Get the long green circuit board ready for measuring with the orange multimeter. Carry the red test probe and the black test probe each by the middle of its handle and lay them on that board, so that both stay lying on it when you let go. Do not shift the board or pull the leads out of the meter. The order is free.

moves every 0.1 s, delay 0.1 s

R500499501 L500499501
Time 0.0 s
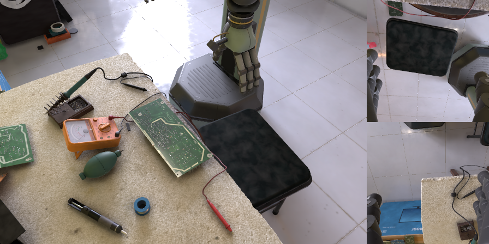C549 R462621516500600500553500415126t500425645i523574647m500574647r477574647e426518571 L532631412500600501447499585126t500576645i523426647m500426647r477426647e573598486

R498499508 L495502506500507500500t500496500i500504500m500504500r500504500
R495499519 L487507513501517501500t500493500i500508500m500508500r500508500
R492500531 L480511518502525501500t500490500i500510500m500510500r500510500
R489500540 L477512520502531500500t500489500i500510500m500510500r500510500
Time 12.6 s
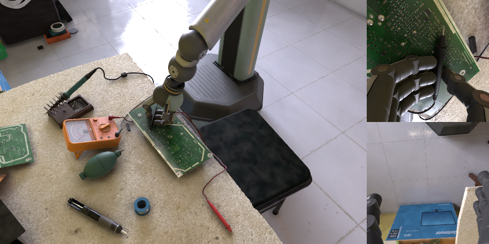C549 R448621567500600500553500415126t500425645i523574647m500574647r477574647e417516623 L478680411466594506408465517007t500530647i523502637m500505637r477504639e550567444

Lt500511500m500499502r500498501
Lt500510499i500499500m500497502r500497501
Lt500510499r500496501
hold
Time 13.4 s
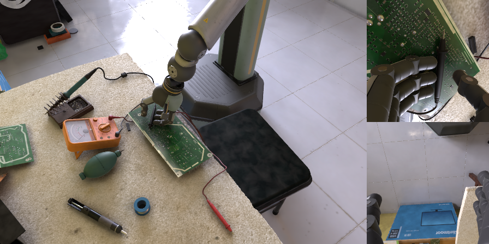C549 R448621567500600500553500415126t500425645i523574647m500574647r477574647e417516623 L478680411466594506408466517023t500545646i523502637m500504638r477503638e550567444

L501483500m500498501r500500501
L503474497t500498500
L506468494500499500500t500496499
L513463485500496500500e522486490
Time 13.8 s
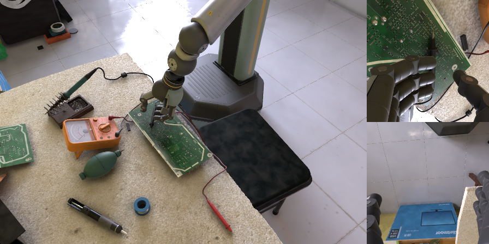C549 R448621567500600500553500415126t500425645i523574647m500574647r477574647e417516623 L479671409466594506407466516024t500544646i523501637m500502639r477502639e557563439

L519462478500494500500t500496499
L524464472500493500500
L526467468501492501500
L527467466501490500500
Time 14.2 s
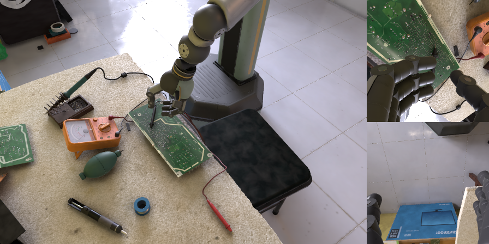C549 R448621567500600500553500415126t500425645i523574647m500574647r477574647e417516623 L488655397465594502406465506021t500540645i523501637m500502639r477502639e568555435

L527469467500490500500
L528468466500489500500
L528469467500489500500
L527468467500489500500
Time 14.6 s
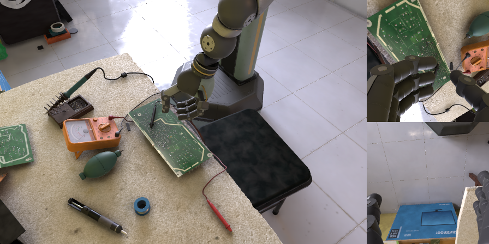C549 R448621567500600500553500415126t500425645i523574647m500574647r477574647e417516623 L500642382466594497407465491020t500540645i523501637m500502639r477502639e575548432

L527468467500489500500
L527468468500489500500
L527469468500488499500
L527469467500488499500
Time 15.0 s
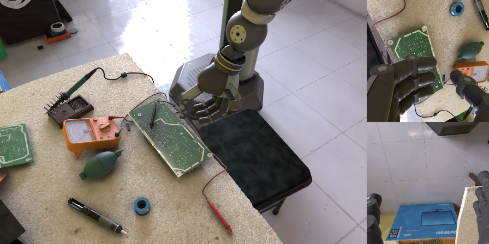C549 R448621567500600500553500415126t500425645i523574647m500574647r477574647e417516623 L511629367467594491409466475020t500540645i523501637m500502639r477502639e579541430

L527468467500489500500
L527468468500490500500
L526470469500491500500
L519478477499493500500
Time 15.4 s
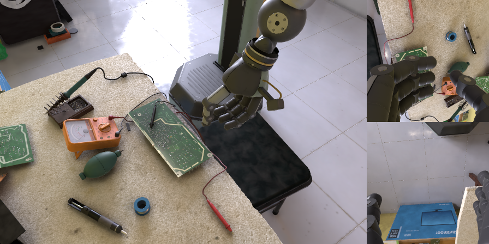C549 R448621567500600500553500415126t500425645i523574647m500574647r477574647e417516623 L523616351468594487415466461020t500540645i523501637m500502639r477502639e574534427

L512486487499496499500
L508489492500497499500
L507490492500497500500
L507491493500497500500
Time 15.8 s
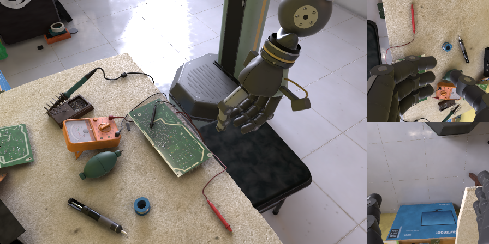C549 R448621567500600500553500415126t500425645i523574647m500574647r477574647e417516623 L527611345470594485417466456020t500540645i523501637m500502639r477502639e568530426

L507493494500498500500
L508489492499498500500
L507486491499497500500
Re500499498 L508488492e492491498
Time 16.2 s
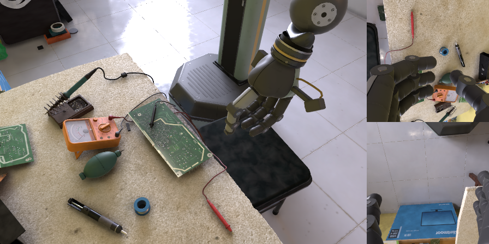C549 R448621567500600500553500415126t500425645i523574647m500574647r477574647e417516624 L530607341470594482419465454020t500540645i523501637m500502639r477502639e559526426

L508491494501498499500e495491500
L509494495e492494501
L512497496502499499500e491501501
L510491494500498500500
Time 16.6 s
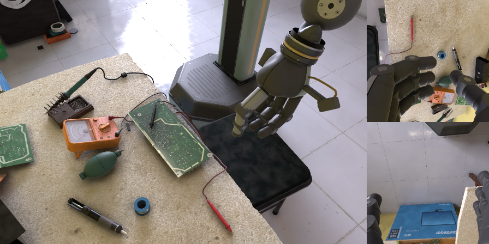C549 R448621567500600500553500415126t500425645i523574647m500574647r477574647e417515623 L533604337470594483419466452020t500540645i523501637m500502639r477502639e557523426

L511489491
L513487489
L509489493500500499500
L504494498
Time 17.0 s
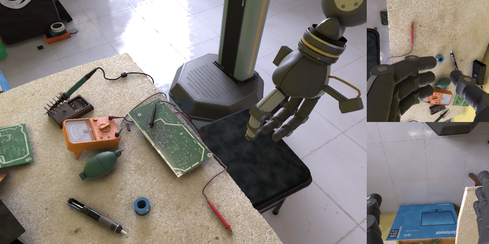C549 R448621567500600500553500415126t500425645i523574647m500574647r477574647e417515623 L537600333471594482420466450020t500540645i523501637m500502639r477502639e557523426

hold
hold
hold
hold
L501499504
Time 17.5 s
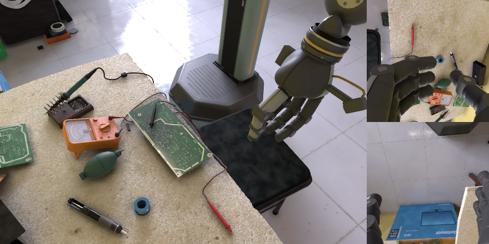C549 R448621567500600500553500415126t500425645i523574647m500574647r477574647e417515623 L537599332471594482420466450020t500540645i523501637m500502639r477502639e556523426

L501498505
hold
hold
hold
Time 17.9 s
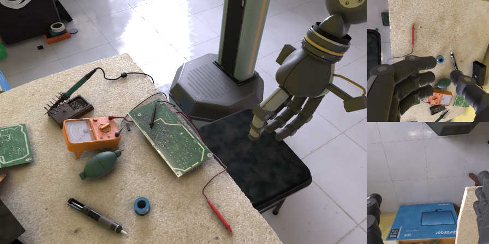C549 R448621567500600500553500415126t500425645i523574647m500574647r477574647e417515623 L537599333471594482420466450020t500540645i523501637m500502639r477502639e557522426

L500499503
L500500503
Re500501500 L501501503e498505500
L501503503e498507500
L500504503e498508501
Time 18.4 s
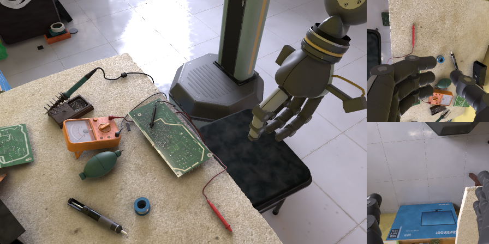C549 R448621567500600500553500415126t500425645i523574647m500574647r477574647e417516623 L537600333471594482420466450020t500540645i523501637m500502639r477502639e557524426

Re500502501 L500505503e499508500
Re500503501 L500507503e499510500
Re500503501 L501509503e499512500
R500499501e501504501 L501511503e499513500
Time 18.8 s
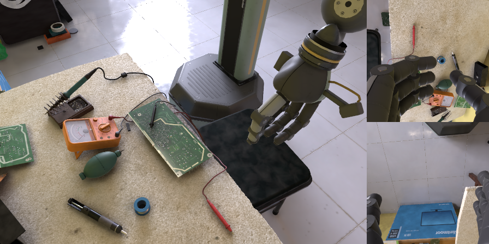C549 R448621567500600500553500415126t500425645i523574647m500574647r477574647e417517624 L537604333471594482420466450020t500540645i523501637m500502639r477502639e556528426

Re501505502 L500511502e499514500
Re501505502 L500512502e499515500
Re501505502 L500514503e499517500
Re501506503 L500516503e499518500
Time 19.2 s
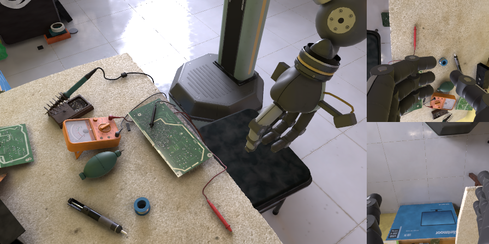C549 R448621567500600500553500415126t500425645i523574647m500574647r477574647e417519625 L537610333471594482420466450020t500540645i523501637m500502639r477502639e556534426

R500498501e502507503 L501516502e499519500
Re502507503 L501517502e499520500
Re502508503 L500518503e499521500
Re502508503 L500518503e499521500
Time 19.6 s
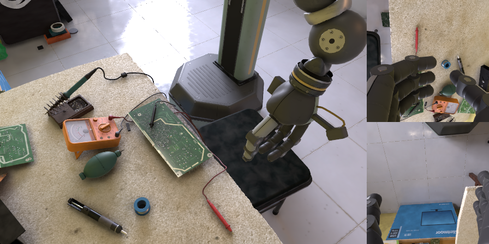C549 R448621567500600500553500415126t500425645i523574647m500574647r477574647e418522627 L537618333471594482420466450020t500540645i523501637m500502639r477502639e557542426

Re503508503 L500519502e499522500
R500500501e503508504 L501520502e499523500
Re503509504 L501521503e499524500
Re504509504 L500521502e499523500
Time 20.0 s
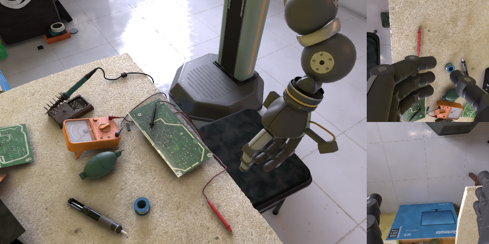C549 R448621567500600500553500415126t500425645i523574647m500574647r477574647e420526630 L537627333471594482420466450020t500540645i523501637m500502639r477502639e556552426

Re504510504 L500522502e499524500
Re504510504 L500521502e499524500
Re504510504 L500521503e499524500
Re505510504 L500522503e499524500
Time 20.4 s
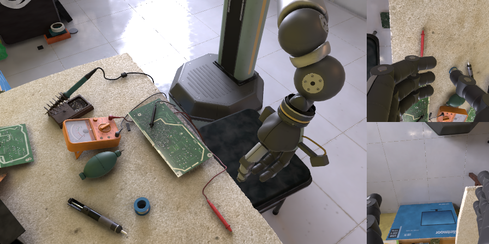C549 R448621567500600500553500415126t500425645i523574647m500574647r477574647e422530632 L537638333471594482420466450020t500540645i523501637m500502639r477502639e556562426

Re505510504 L501521502e500524500
Re505511504 L501521502e500523500
Re505511503 L500521502e499524500
R500500501e505511503 L500520502e499523500
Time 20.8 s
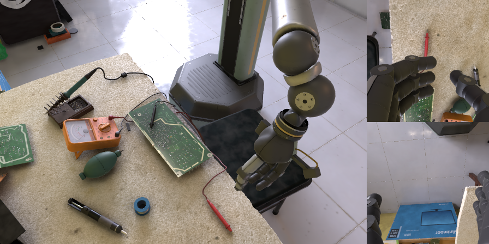C549 R448621567500600500553500415126t500425645i523574647m500574647r477574647e424535634 L537648333471594482420466450020t500540645i523501637m500502639r477502639e557572426

Re505511503 L500519502e499523500
Re505512503 L501519502e499523500
Re505511503 L500518502e499522500
Re505511502 L500518502e499521500
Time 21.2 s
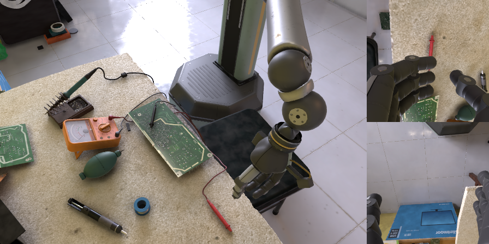C549 R448621567500600500553500415126t500425645i523574647m500574647r477574647e427539636 L537657333471594482420466450020t500540645i523501637m500502639r477502639e556581426

Re504510501 L500517502e499519500
Re504510501 L500516502e499518500
Re504509501 L500515502e500517500
Re504507500 L501513502e500516500
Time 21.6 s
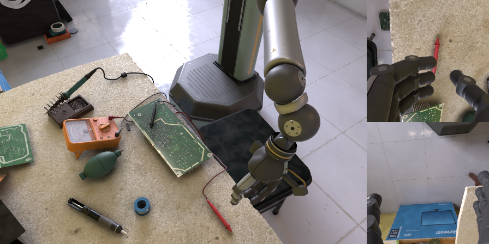C549 R448621567500600500553500415126t500425645i523574647m500574647r477574647e429544638 L537665333471594482420466450020t500540645i523501637m500502639r477502639e556589426

R500500501e505505500 L501512502e499515500
Re505504501 L500511502e499513500
Re504503500 L500509502e499512500
Re504503500 L501507502e499510500
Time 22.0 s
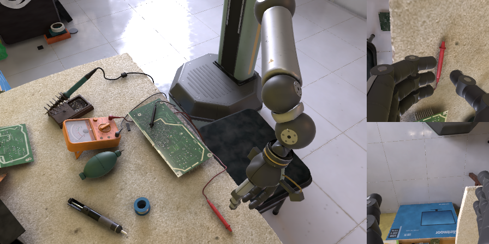C549 R448621567500600500553500415126t500425645i523574647m500574647r477574647e431545638 L537670333471594482420466450020t500540645i523501637m500502639r477502639e556594426

R500501502 L500506502e499509501
L500505502e500507501
R500500501 L500504502e499506500
L501502502
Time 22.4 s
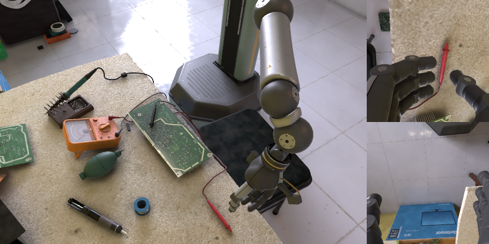C549 R448621567500600500553500415126t500425645i523574647m500574647r477574647e432547639 L537673333471594482420466450020t500540645i523501637m500502639r477502639e556597426

hold
L500499502
hold
L500499502
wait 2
L495503502
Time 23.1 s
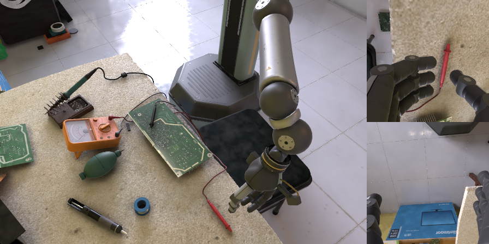C549 R448621567500600500553500415126t500425645i523574647m500574647r477574647e432547639 L537674333471594482420466450020t500540645i523501637m500502639r477502639e556597426

L488509503
L481514504
L479518504500499501500
L481518502e495510501
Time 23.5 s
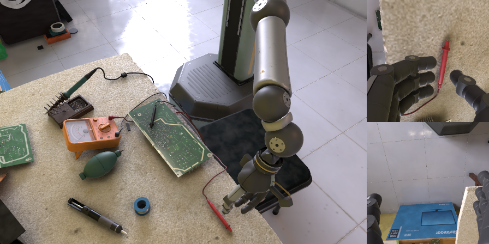C549 R448621567500600500553500415126t500425645i523574647m500574647r477574647e432547639 L531679334471594482420466450020t500540645i523501637m500502639r477502639e553601426

L486518501e496512502
L491515500e493514502
L495510500
L497505501500500500500
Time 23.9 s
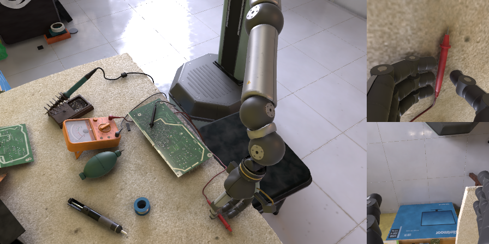C549 R448621567500600500553500415126t500425645i523574647m500574647r477574647e432547639 L526687334471594482421466450020t500540645i523501637m500502639r477502639e551605427

Lm500500501
L500502501m500499501
Lm500498502r500498501
hold
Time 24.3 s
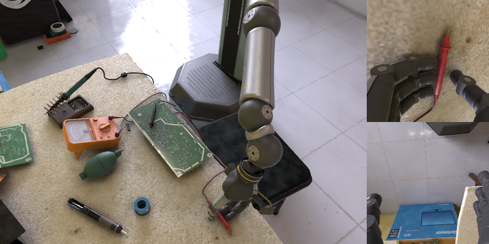C549 R448621567500600500553500415126t500425645i523574647m500574647r477574647e432547639 L525687333471594482421466449019t500540645i523501637m500503638r477503639e551606428

Lt500498500m500496502
Lt500491501m500496503r500497502
Lt500495502m500495503
L500502502t500494502r500496502
Lt500493501m500495503
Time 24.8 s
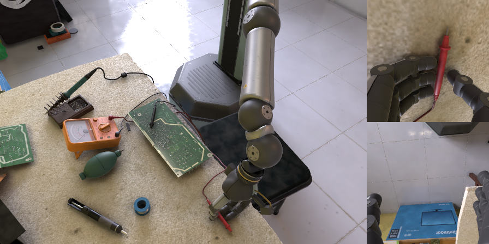C549 R448621567500600500553500415126t500425645i523574647m500574647r477574647e432547639 L525687333471594482421465450014t500535646i523501637m500503639r477503639e551606428

Lt500492500
Lt500491500m500495503
Lt500491500
hold
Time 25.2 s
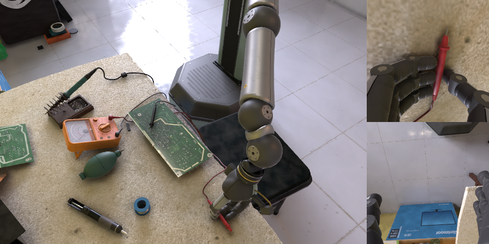C549 R448621567500600500553500415126t500425645i523574647m500574647r477574647e432547639 L525687333470594482421465450007t500527647i523501637m500502639r477502639e551606428

Lt500491499r500501500
Lt500490499r500503500
Lr500504499
Lr500504498
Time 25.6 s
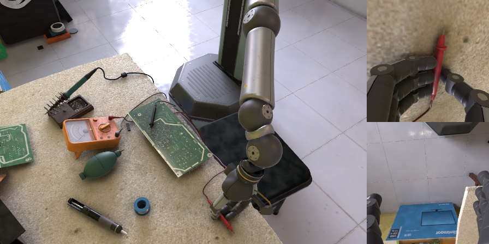C549 R448621567500600500553500415126t500425645i523574647m500574647r477574647e432547639 L525687333470594482421465450006t500525648i523501637m500501639r477502640e551606428

Lr500504498
L501503503m500496502r500503497
L501500503e502496499
L502499503e503494498
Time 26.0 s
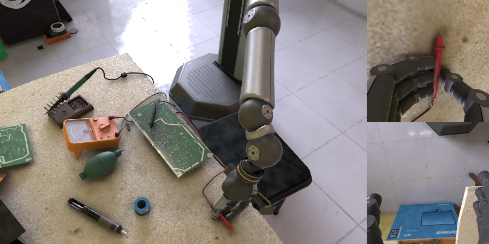C549 R448621567500600500553500415126t500425645i523574647m500574647r477574647e432547639 L525686333470594481421465450006t500524648i523501637m500500640r477503639e552605427

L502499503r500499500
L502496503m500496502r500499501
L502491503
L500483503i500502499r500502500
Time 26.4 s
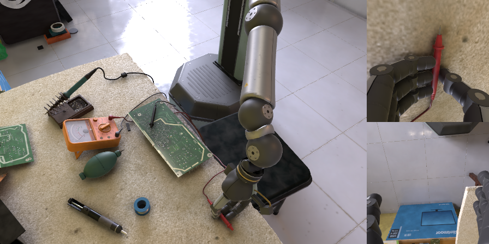C549 R448621567500600500553500415126t500425645i523574647m500574647r477574647e432547639 L525686333471594482421466450007t500522648i523500638m500498641r477501640e552603427

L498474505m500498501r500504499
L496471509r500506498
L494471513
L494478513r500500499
